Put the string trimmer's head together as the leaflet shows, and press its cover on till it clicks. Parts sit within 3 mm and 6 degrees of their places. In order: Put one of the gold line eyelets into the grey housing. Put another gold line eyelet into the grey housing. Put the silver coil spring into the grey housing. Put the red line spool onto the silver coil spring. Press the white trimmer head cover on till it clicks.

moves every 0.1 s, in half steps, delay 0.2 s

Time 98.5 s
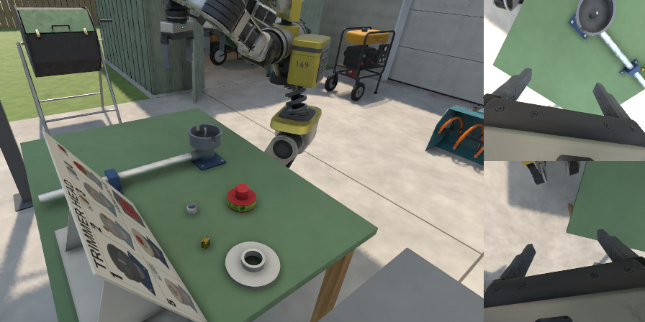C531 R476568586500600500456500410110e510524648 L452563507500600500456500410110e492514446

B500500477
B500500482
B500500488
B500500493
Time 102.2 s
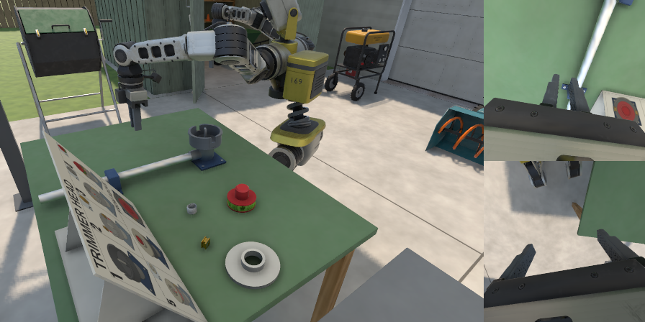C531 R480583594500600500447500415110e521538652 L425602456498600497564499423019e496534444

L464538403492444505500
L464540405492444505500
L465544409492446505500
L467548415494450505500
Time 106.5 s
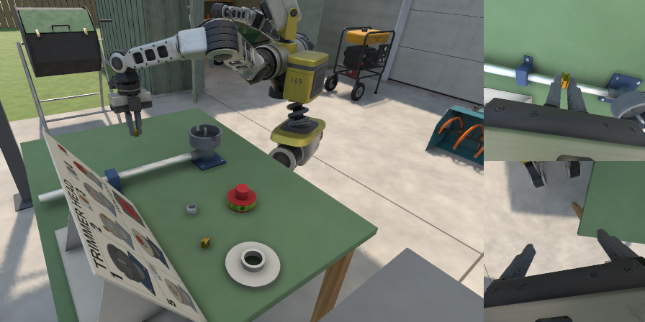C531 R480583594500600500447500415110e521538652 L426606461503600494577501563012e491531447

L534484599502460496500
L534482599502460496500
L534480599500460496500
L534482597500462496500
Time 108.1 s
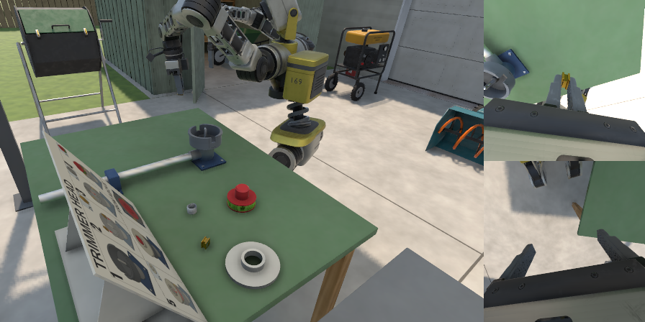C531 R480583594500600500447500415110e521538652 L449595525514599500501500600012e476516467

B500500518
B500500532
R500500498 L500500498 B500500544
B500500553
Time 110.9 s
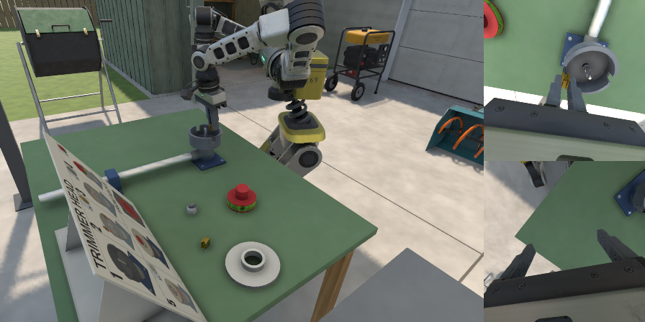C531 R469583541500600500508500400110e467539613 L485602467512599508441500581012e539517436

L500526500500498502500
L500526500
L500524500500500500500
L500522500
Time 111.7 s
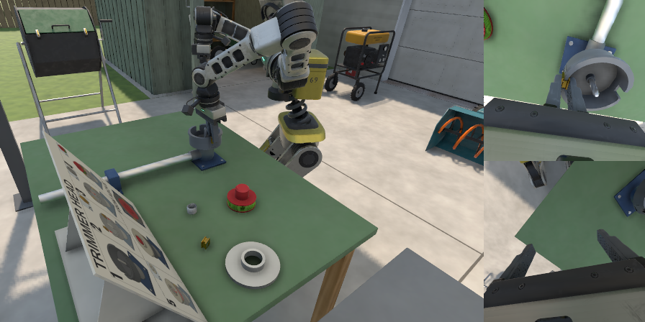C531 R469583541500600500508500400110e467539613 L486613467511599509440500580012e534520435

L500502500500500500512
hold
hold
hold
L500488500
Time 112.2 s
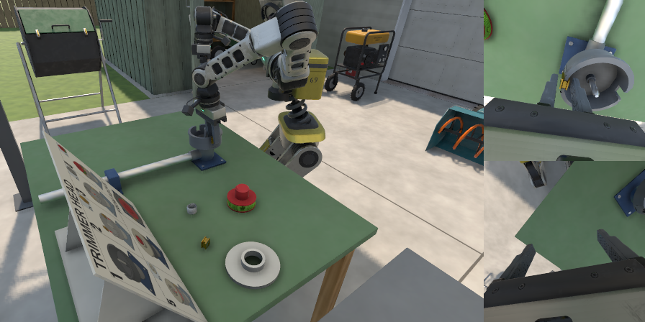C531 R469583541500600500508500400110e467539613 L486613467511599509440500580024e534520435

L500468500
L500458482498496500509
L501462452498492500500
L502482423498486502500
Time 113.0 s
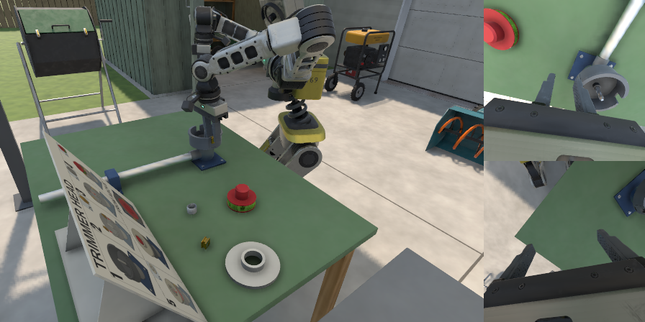C531 R469583541500600500508500400110e467539613 L486606452509599508433500574033e545521433

L505528393494480503500
L503528391494480503500
L503528393494482503500
L503528393494482503500
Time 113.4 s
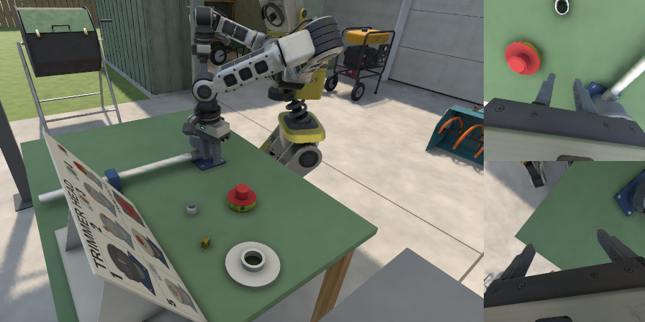C531 R469583541500600500508500400110e467539613 L487611428506600506423500563033e549527430

L503528393494482503500
L503528393494480503500
L503528393494480503500
L502528397494482503500
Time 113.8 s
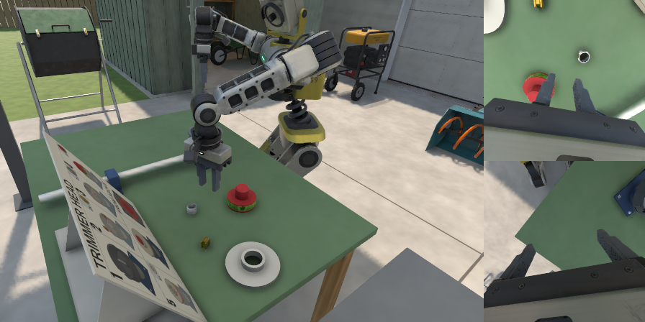C531 R469583541500600500508500400110e467539613 L488617405503600504415501552033e548534426

L500528405494484503500
L502530423496486502500
L503532449
L501528472496496500500
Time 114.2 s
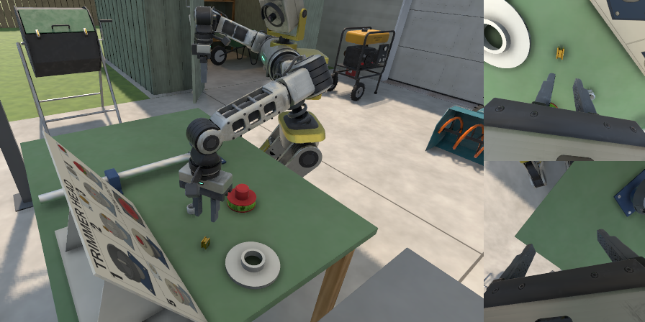C531 R469583541500600500508500400110e467539613 L488623383501600501408500540033e544547422

L499516488
hold
hold
L498514500
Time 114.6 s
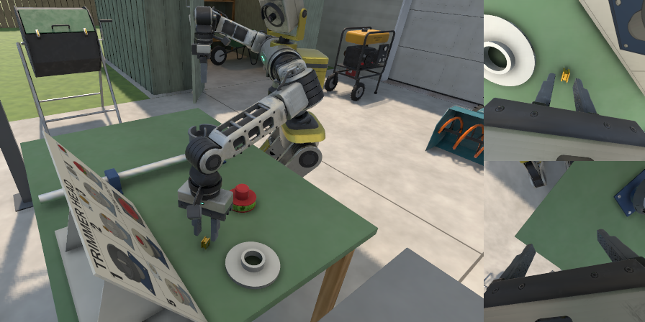C531 R469583541500600500508500400110e467539613 L489629376500600500407500536033e541552421

L498528500
L498534500
L498528500
L498516500
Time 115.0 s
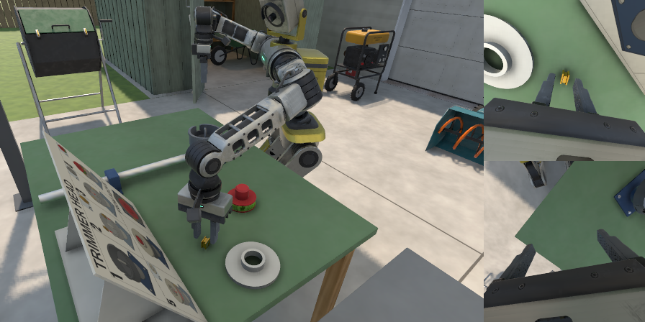C531 R469583541500600500508500400110e467539612 L489633376500600500407500536033e539554421

hold
L500500500
hold
L500500500502500500467
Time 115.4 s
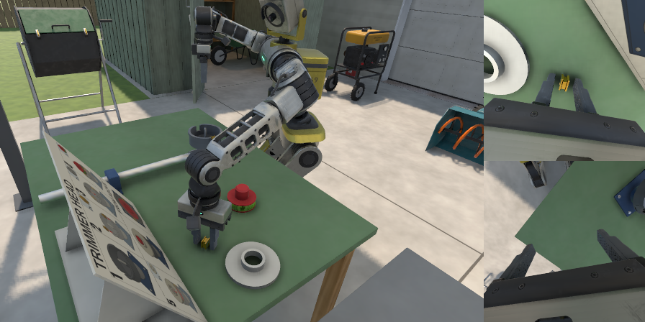C531 R469583541500600500508500400110e467539612 L488636376500600500407500536033e538554421

L500500500
hold
hold
L500490502
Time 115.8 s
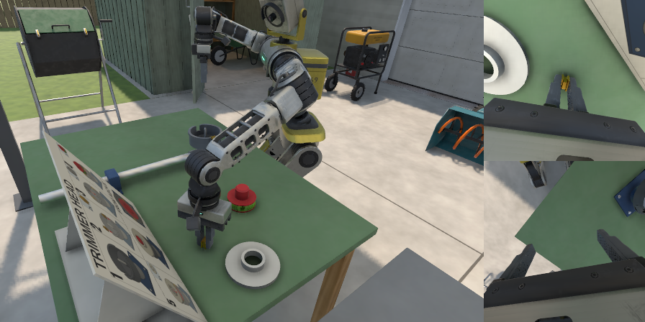C531 R469583541500600500508500400110e467539612 L488636376500600500407500536012e537554421

L500470504
L497456512500502502500e522482500
L493454529500506500500e523466506
L492456541500506500500e521456508
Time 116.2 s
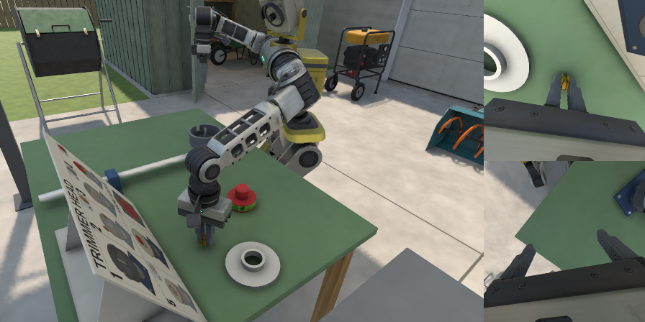C531 R469583541500600500508500400110e467538612 L488632377500600500407500536012e541552421

L493458551500508500500e521456508
L489460571500510500500e523452512
L485464592500514500500
L485468604502514500500
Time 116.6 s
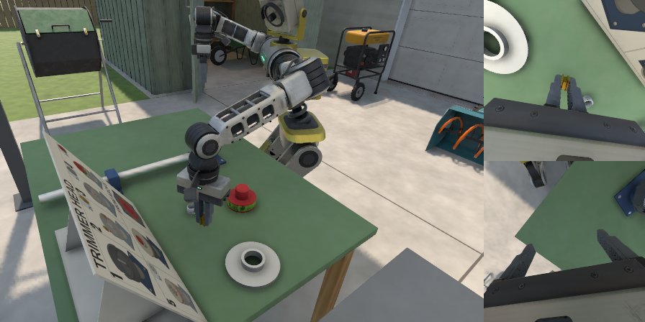C531 R469583541500600500508500400110e467538612 L487623385499600500408500540012e544545423

L483472606502514500500
L481474605502516500500
L479474605502516500500
L481474607502516500500
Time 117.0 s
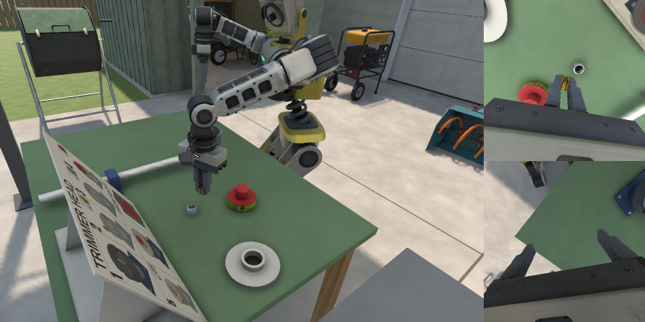C531 R469583541500600500508500400110e467539612 L483616409500600500414500551012e547532427

L481474607500516500500
L481474605500516500500
L481474605502514500500
L481474605502514500500
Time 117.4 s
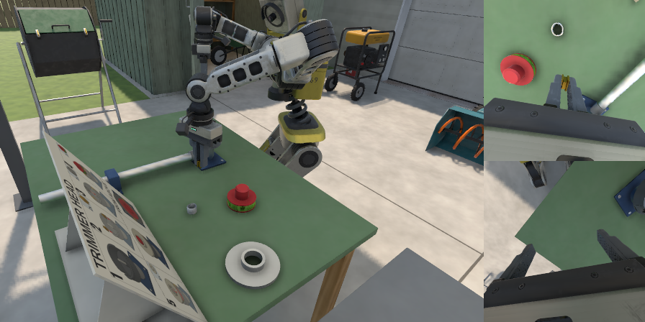C531 R469583541500600500508500400110e467539612 L479611429500600499420500560012e546527430

L481472607502516500500
L481472607502516500500
L481474607502516500500
L479478607502516500500
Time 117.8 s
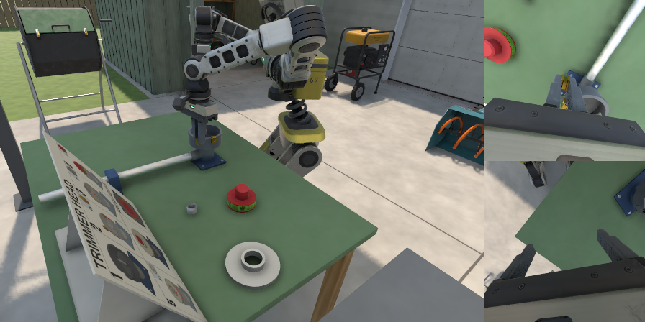C531 R469583541500600500508500400110e467539612 L475604455500600499428501569012e536519436

L479484605502516502500e444490526
L482496596502514502500e443510512
L486510578502510500500e444518506
L489524549502506500500e454526499
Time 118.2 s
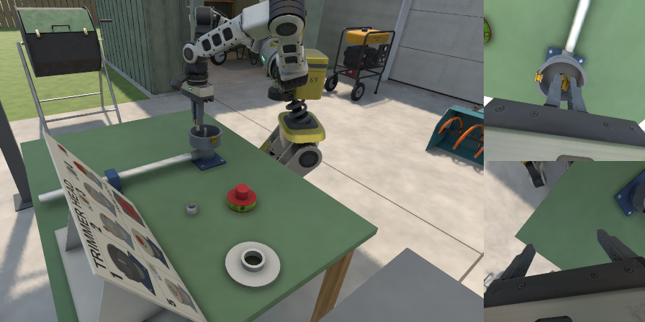C531 R469583541500600500508500400110e467539612 L471600475500600499436501576012e527514441

L492528523e471528491
L497518508502502502500
hold
hold
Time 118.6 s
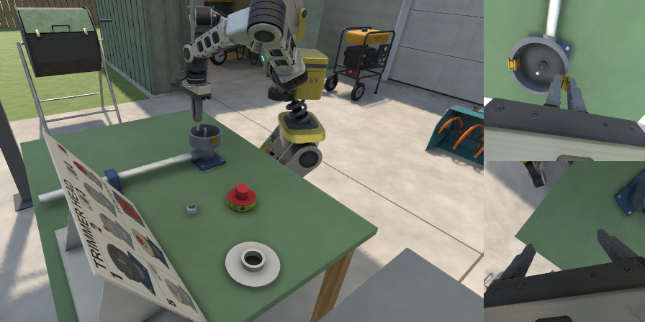C531 R469583541500600500508500400110e467539612 L469604486500600499440501580012e517519442

hold
L500510500
L500522500502498498500
L500526500
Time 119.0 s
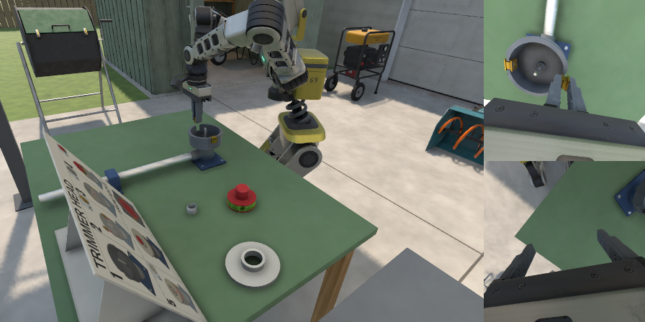C531 R469583541500600500508500400110e467539612 L469605486500600500440500580012e517520442

L500526500500500500500
L500524500e490512497
L500520500e489516493
L500512500
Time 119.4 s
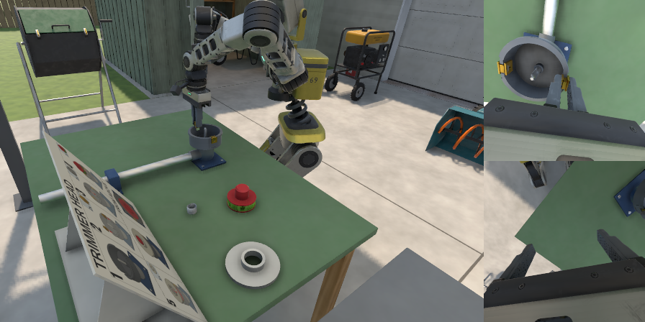C531 R469583541500600500508500400110e467539612 L469610486500600500440500580012e515521442

hold
hold
hold
L500502500500500500512
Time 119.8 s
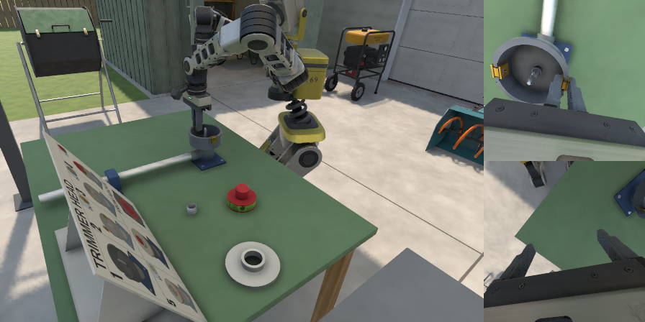C531 R469583541500600500508500400110e467538612 L469613487500600500440500580012e513523441

hold
hold
hold
L500488500
L500470500
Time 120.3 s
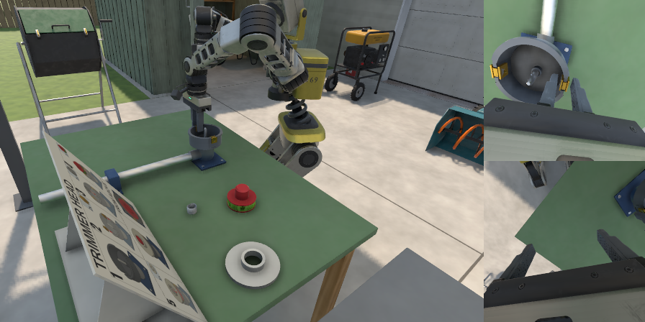C531 R469583541500600500508500400110e467538613 L469613487500600500440500580024e513523441

L501452488
L503438468
L504448441500500500522
L508476417e560536454
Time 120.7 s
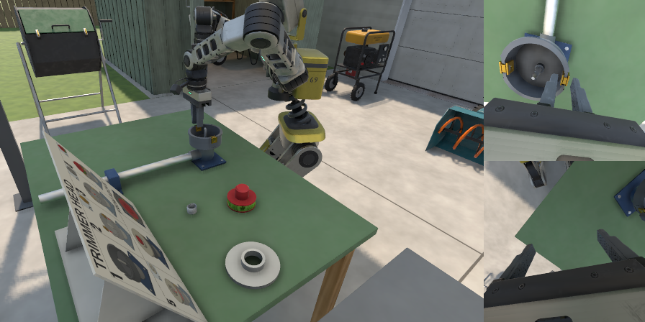C531 R469583541500600500508500400110e467538613 L469607486500600500440500580024e517522440

L508504403e557554450
L508522399
L508532401
L508538403
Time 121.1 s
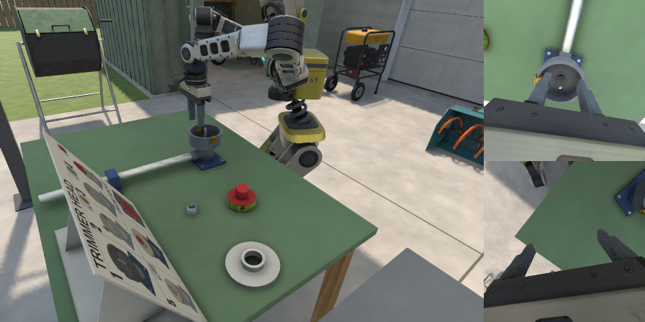C531 R469583541500600500508500400110e467539613 L471601466500600501440499580046e533532429

L508540403
L508540403
L508540403e534576480
L508540403
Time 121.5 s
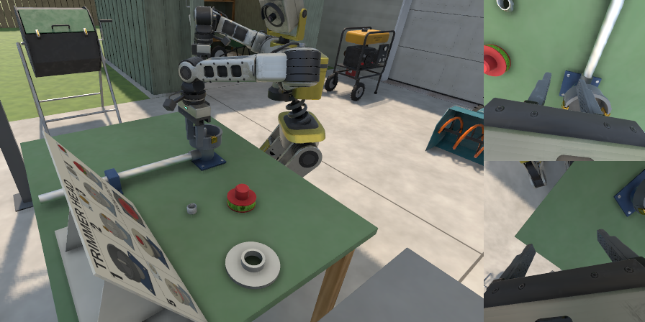C531 R469583541500600500508500400110e467539613 L473608448500600501440499580046e540542424

L508542403
L508542403
L509542407e508550497
L509544413
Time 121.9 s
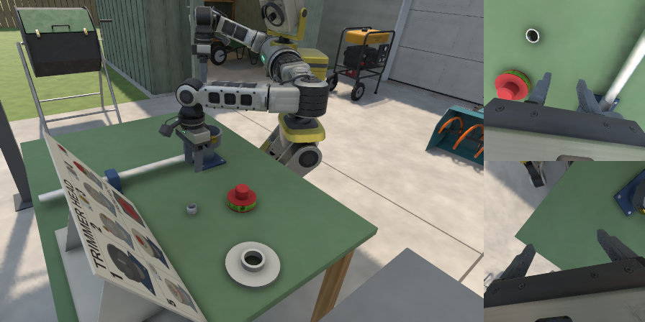C531 R469583541500600500508500400110e467538613 L474617427500600501440499580046e546559420

L507540431
L502534458e490466497
L500526480e490474501
Le496490500
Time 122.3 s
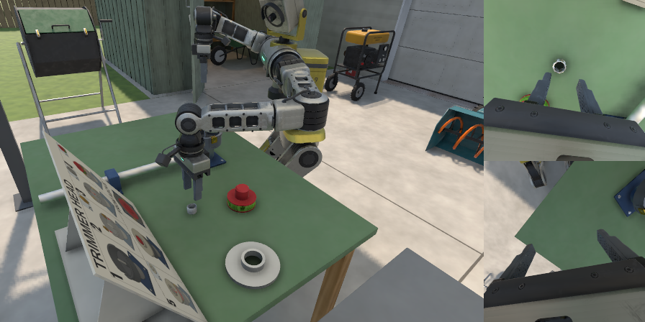C531 R469583541500600500508500400110e467539613 L476626409500600501440499580046e547563420

hold
hold
hold
L500516500
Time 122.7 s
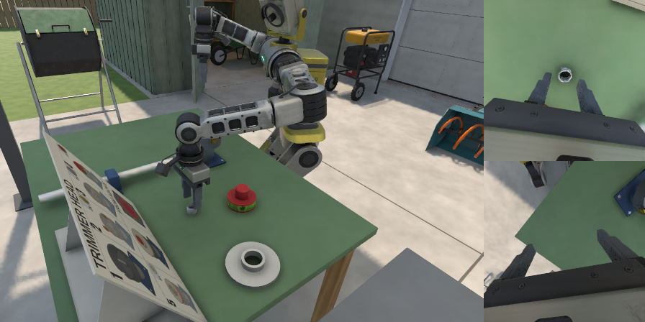C531 R469583541500600500508500400110e467539613 L476629407500600500440500580046e546560420

L498528500
L498532498
L498528498
L498516500
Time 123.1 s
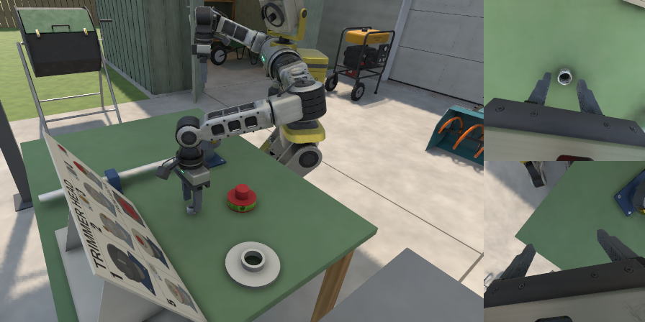C531 R469583541500600500508500400110e467539612 L476632407500600500440500580046e544558421

hold
hold
L500500500500502500460
L500502500500502500460
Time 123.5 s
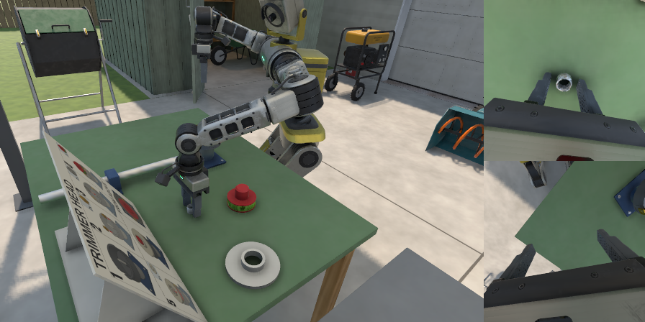C531 R469583541500600500508500400110e467539612 L476636407500600500440500580046e542556421

L500500500500500500469
hold
L500498500
L500482502
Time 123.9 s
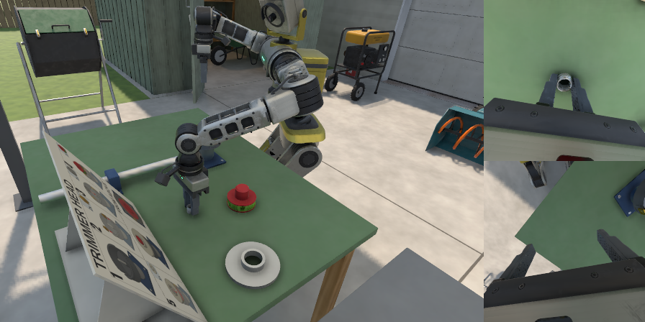C531 R469583541500600500508500400110e467539612 L476636407500600500440500580026e542556421

L501462510
L502450536e528546497
L502446562e528568497
L502446578
